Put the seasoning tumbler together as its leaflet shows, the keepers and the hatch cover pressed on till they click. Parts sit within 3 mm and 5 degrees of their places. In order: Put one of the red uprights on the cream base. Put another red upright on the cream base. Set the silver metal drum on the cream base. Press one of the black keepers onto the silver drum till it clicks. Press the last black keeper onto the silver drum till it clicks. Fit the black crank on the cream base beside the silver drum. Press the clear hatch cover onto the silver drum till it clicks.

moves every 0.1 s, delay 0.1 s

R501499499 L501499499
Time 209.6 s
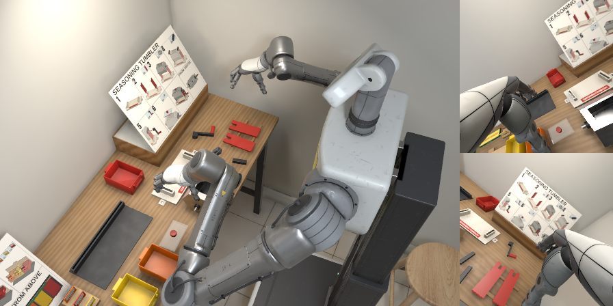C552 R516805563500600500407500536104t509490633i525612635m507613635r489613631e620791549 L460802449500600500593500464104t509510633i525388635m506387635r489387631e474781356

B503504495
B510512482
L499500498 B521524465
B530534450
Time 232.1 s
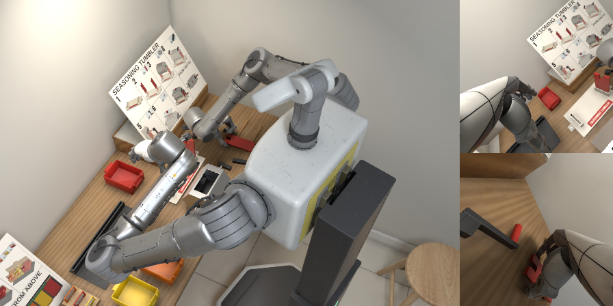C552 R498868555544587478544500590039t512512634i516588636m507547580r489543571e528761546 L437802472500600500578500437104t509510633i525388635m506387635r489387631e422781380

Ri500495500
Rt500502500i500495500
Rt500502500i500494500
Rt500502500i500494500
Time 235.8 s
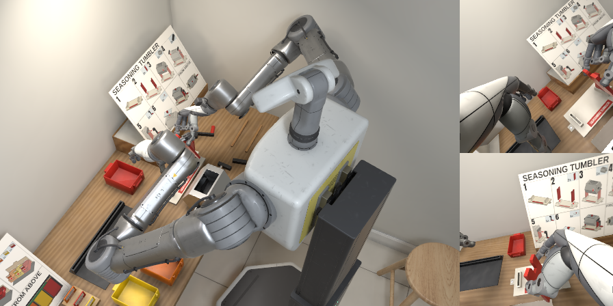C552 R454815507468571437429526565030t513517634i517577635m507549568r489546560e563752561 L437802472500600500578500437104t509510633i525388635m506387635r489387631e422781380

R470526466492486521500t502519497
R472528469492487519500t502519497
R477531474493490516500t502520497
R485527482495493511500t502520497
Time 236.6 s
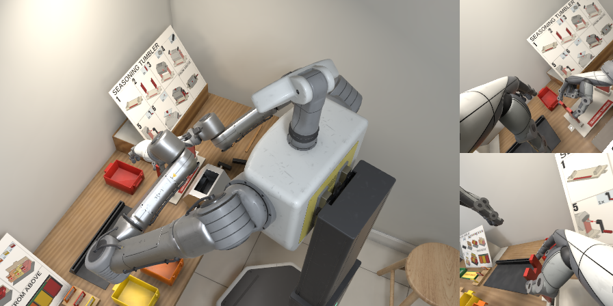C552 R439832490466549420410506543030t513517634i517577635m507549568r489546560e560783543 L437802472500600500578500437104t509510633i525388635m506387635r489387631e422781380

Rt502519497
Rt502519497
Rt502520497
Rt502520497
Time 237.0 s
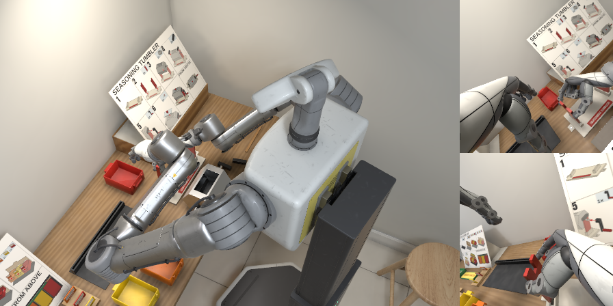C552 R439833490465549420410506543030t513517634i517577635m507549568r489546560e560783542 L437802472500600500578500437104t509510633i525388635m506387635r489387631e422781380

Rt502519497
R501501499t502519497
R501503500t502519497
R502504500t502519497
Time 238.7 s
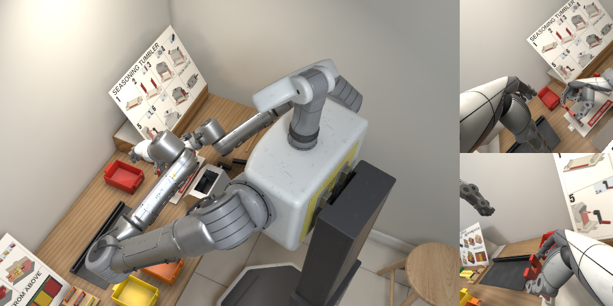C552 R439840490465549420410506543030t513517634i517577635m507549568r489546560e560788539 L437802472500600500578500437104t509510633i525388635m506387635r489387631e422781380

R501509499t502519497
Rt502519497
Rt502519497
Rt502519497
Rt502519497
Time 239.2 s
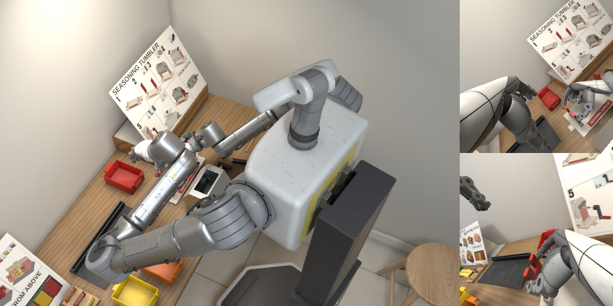C552 R439842490465549420410506543031t513516634i517578636m507549568r489546560e560789537 L437802472500600500578500437104t509510633i525388635m506387635r489387631e422781380

Rt501510499i501491498
R501500500t500501500i500500501
Rt500499500i500501500
hold
R500500499t500499500i500500499
Rt500499500i500501500
Rt499496500i500505500m500500501r500500501
Rt499492500i500511500m500499506r500498505
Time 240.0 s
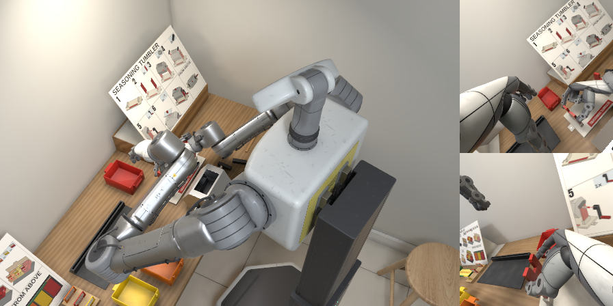C552 R439842490465549420410506543034t513514634i517580635m507549568r489546560e560789538 L437802472500600500578500437104t509510633i525388635m506387635r489387631e422781380

Ri500512500m500498508r500499506
Rt499496500i499508500m500498508r500499506
Rt500501500m500500506r500499506 Lt500503499i500496498m500499499
Rm500501504 Lt499511495i500486493m500491495r500496498
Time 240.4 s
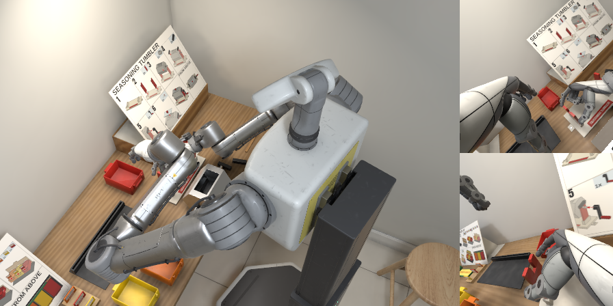C552 R439842490465549420410506543046t511507634i517592636m507546576r489545567e560789537 L437802472500600500578500437104t509510633i525388635m506387635r489387631e422781380

Rm500501503r500499503 Lt498521489i500474484m500485491r500486492
Lt497524485i500476481m500477484r500476484
Rr500500501 Lt498519487i500483484m500480484r500477482
Li500493491m500488488r500487488
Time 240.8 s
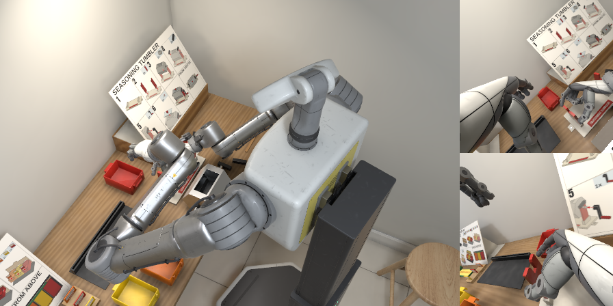C552 R439842490465549420410506543044t512509634i516592636m507547580r489544571e560789537 L437802472500600500578500437104t507523626i525363618m507368623r489369620e422781380

Li500497496m500492493r500494494
Lm500496496r500496495
hold
Lt500501498
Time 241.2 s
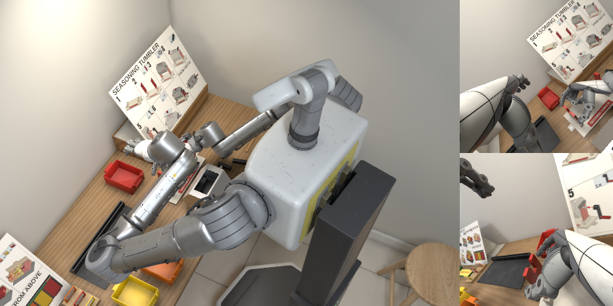C552 R439842490465549420410506543044t512509634i516592636m507547580r489544571e560789538 L437802472500600500578500437104t506538616i525358612m507358613r488358610e422781380

hold
R501497500 L502501502500501500500i500502502m500502502r500502502
R503492504 L506506515502505498500t500497502i500505505m500505505r500505505
R506486509 L511511528504510495500t500496503
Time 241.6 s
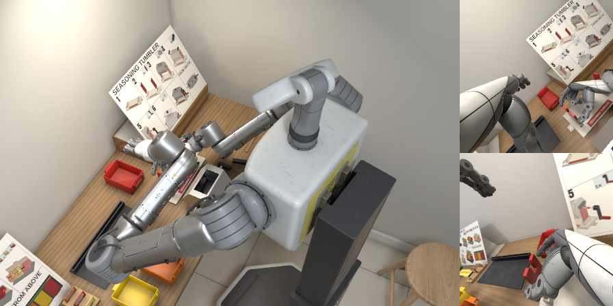C552 R439841490465550420410506543044t512509634i516592636m507547580r489544571e561788538 L438803475501600501576499435104t506539615i525360614m507359614r488359610e422781381

R510478515501500500500 L517513536507515490500t500499500i500501500m500501500r500504504
R516474519503500499500 L523512534509516484500t499493505i500505503m500502501e504505502
R529476521509498498500 L532507521505511477500t500499501i500501502m500501502r500500501
R542481521514496496500 L540506508499504474500t499495503i500503502m500502501r500500501
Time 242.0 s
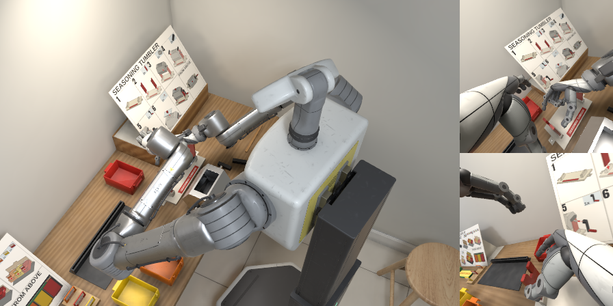C552 R446832498466555423410505543044t512509634i516592636m507547580r489544571e567778548 L447808488523597506561490422104t506533619i525364618m507362617r488363614e424783384

R550486521518494495500 L541515503490496477500t499489506i500506503m500504502
R553490521520494494500e522443529 L536528503483489483500t500501499i500499500m500500501
R553496521521494494500 L528539506478485491500
R552503521521493493500 L520545508477483498500i500496498
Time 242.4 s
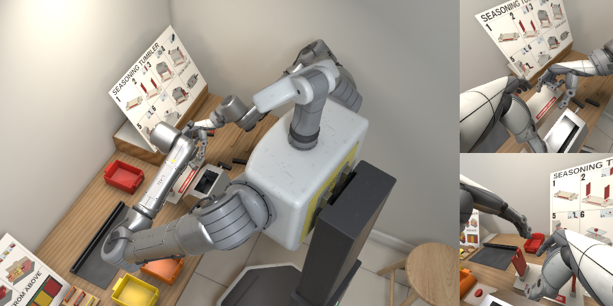C552 R467829508476576440407500538044t512509634i516592636m507547580r489544571e578757559 L463818489547588492564459435104t506532620i525364619m507363619r488363615e431789394

R551511519521493493500 L514547508478483504500
R550518518521493493500 L511544506482485506500
R549524516521493493500 L511536500490491505500e516506519
R546528516521493493500 L511526496496497503500
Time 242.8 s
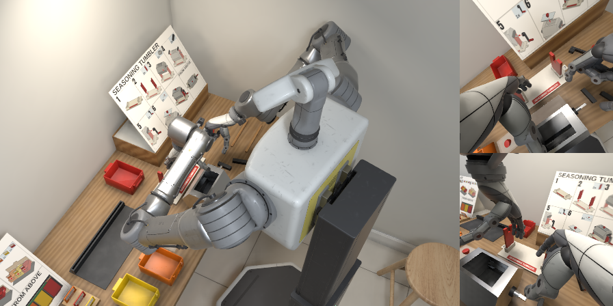C552 R488836517487592463404499529044t512509634i516592635m507547580r489544571e587746561 L468836491546586478577449462104t506534618i525364618m507363619r488363615e440792407

R544531514521494493500 L506513495
R542533514520494494500e508502498 L502504497501500501500
R535535512517495495500
R525534508512497496500
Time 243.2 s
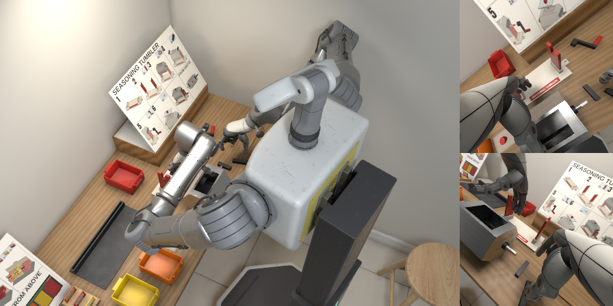C552 R505850525497599489402499521044t512509634i516592635m507547580r489544571e591747560 L470840490545587478578450462104t506534618i525364618m507363619r488363615e441794406

R513528503506499497500
R505518500
R500508498
hold
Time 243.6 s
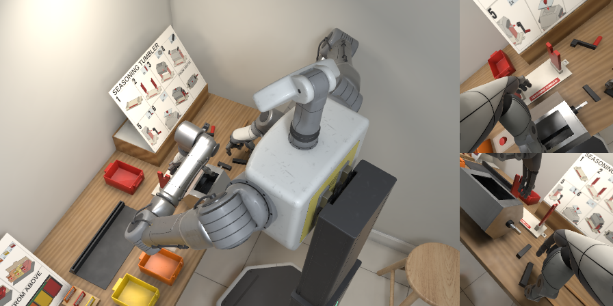C552 R509859526499600494402500520044t512509634i516592636m507547580r489544571e592753558 L470840491545587478578450462104t506534618i525364618m507363619r488363615e441794406

R500499499
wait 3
L500499498
L500498497
hold
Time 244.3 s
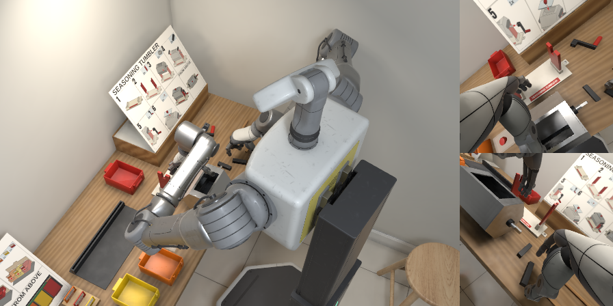C552 R509859526499600495402500520044t512509634i516592636m507547580r489544571e592753558 L470840490545587478578450462104t506534618i525364618m507363619r488363615e441794406

hold
hold
Le491491504
Le478477507
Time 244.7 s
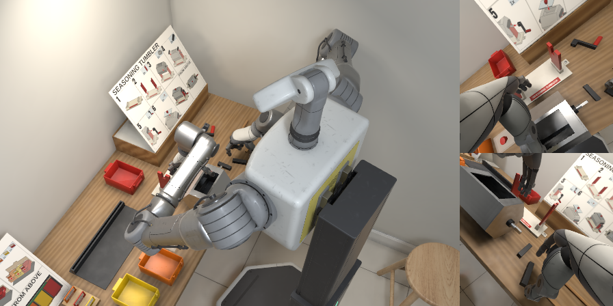C552 R509859526499600495402500520044t512509634i516592636m507547580r489544571e592753558 L470839490545587479578450462104t506534618i525364618m507363619r488363615e440793406

L500499499e470467510
R499499498 Le469462512
Le471460514
Le475459515
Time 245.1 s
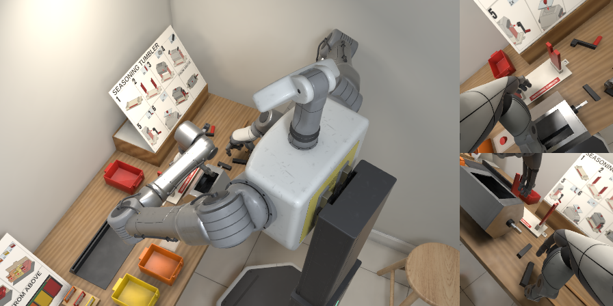C552 R509859526499600495402500520044t512509634i516592636m507547580r489544571e591753558 L470840490545587478578451462104t506534618i525364618m507363619r488363615e428778411

Le484471511
hold
L500499498
hold
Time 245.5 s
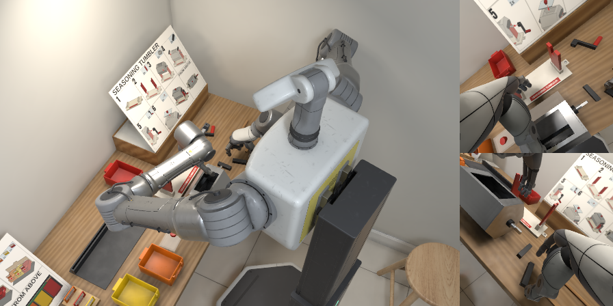C552 R509859526499600494402500520044t512509634i516592635m507547580r489544571e592753558 L470839490545587478578450462104t506534618i525364618m507363619r488363615e424771413

hold
L503505498
L506512496
L510519494
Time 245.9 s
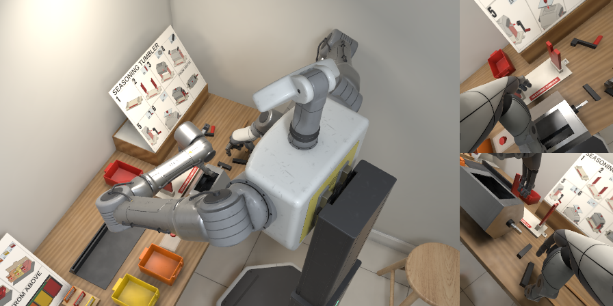C552 R509859526499600494402500520044t512509634i516592636m507547580r489544571e592753558 L471842490545587478578450462104t506534618i525364618m507363619r488363615e425773413

L512522493
L512521493
L509517494500499500500
L507512495
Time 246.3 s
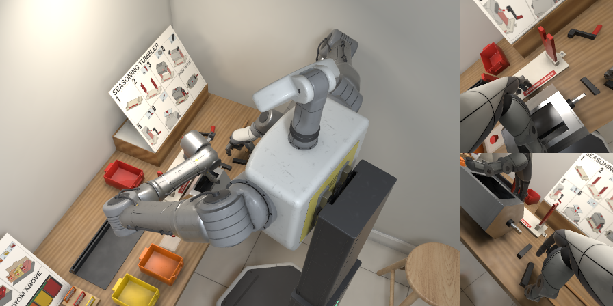C552 R509859526499600495402500520044t512509634i516592636m507547580r489544571e592753558 L475850488545586478578450463104t506534618i525364618m507363619r488363615e428778412

L504507497
L502503498
hold
hold
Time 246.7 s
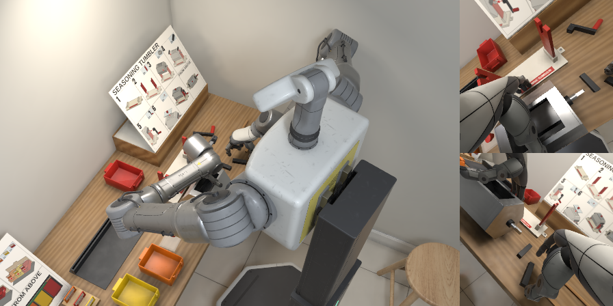C552 R509859526499600495402500520044t512509634i516592635m507547580r489544571e592753558 L476853487545586478578450463104t506534618i525364618m507363619r488363615e429779412

hold
Lt500497503i500503503m500505503r500505504
Lt500496506i500505505m500506505r500506505
Lt500496505m500506505r500506505
Lt500495504i500506505m500505504r500506504
Lt501495502i500506505m500506504r500506504
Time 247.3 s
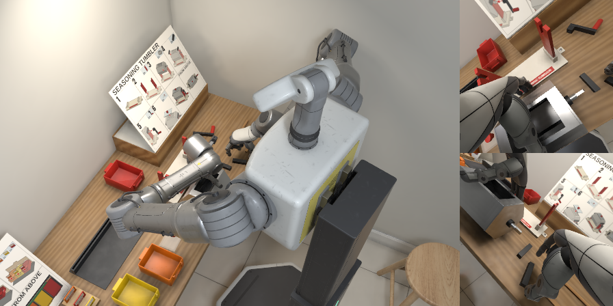C552 R509859526499600494402500520044t512509634i516592635m507547580r489544571e592753558 L476853487545586478578450463104t506530624i525368622m507369624r489369620e429780412

Li500507505m500506504r500505504
Li500507505m500505504r500504503
Li500507504m500505503r500504503
Li500506504m500505504r500505503
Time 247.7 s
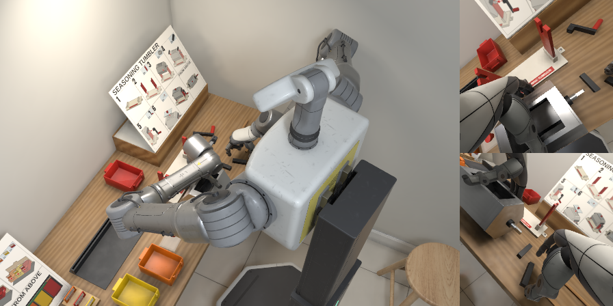C552 R509859526499600494402500520044t512509634i516592636m507547580r489544571e592753558 L476853487545586478578450463104t507524627i525376629m507376628r489375624e429780412

Lt500498500i500506504m500505504r500505503
Lt501496501i500506503m500505503r500505503
Lt501495501i500508503m500506503r500504503
Lt501496501i500503501m500506503r500504503
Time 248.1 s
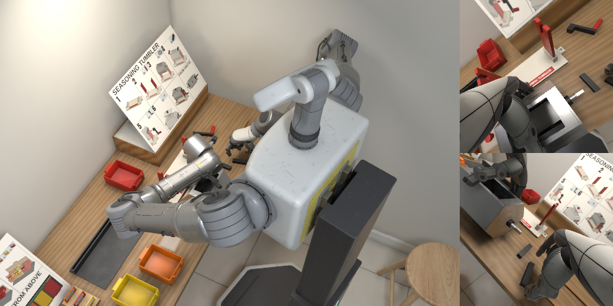C552 R509859526499600494402500520044t512509634i516592636m507547580r489544571e592753558 L476853487545587478578450463104t507521627i525383633m506382633r489381628e429779412

Lt500496502m500505502r500505503
Lt500495503m500505501r500506502
Lm500505500r500506501
Lt500496503m500500501r500505500
